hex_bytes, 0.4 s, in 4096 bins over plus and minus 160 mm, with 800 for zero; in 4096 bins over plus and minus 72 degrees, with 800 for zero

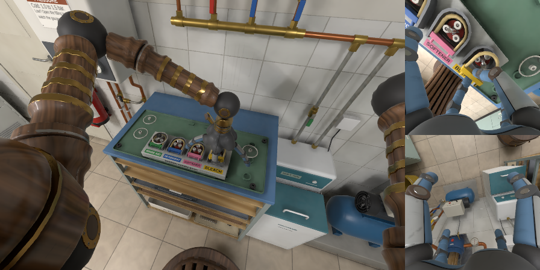R 820 450 153, 0 100 0, -25 0 97, 195, tips 0 -110 179, 109 0 179, 0 109 179, -109 0 179. L 60 613 418, -5 100 1, 31 0 95, 7, tips 0 13 179, 133 0 166, 0 -14 179, -134 0 166. Base. Camera 709, 0 75 66, 100 0 0

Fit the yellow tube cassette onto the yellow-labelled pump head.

8078047FB8008008000008008008008008008008008008008008008008297E885678789C828FFF800800800800800800800800800800800800800800800
